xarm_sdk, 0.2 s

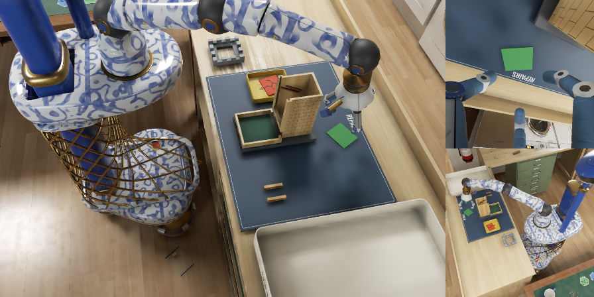R 638 -350 961, 24 11 -96, 11 98 14, 77, tips 0 -46 147, 40 23 146, -40 23 147. Base. Camera 172 -905 1769, 11 53 -84, 98 -20 1
arm.set_servo_cartesian([637.7, -349.8, 961.3, 171.7, 13.0, 171.7])
arm.set_gripper_position(458)
arm.move_thumb(0.0, -46.3, 146.6)
arm.move_index(40.0, 23.1, 146.2)
arm.move_middle(-40.1, 23.1, 146.6)
base.move(0.0, 0.0, 0.0)

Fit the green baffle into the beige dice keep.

arm.set_servo_cartesian([640.5, -353.5, 915.0, 171.7, 14.0, 177.5])
arm.set_gripper_position(460)
arm.move_thumb(0.0, -46.5, 146.6)
arm.move_index(40.0, 22.9, 146.1)
arm.move_middle(-39.7, 22.7, 146.6)
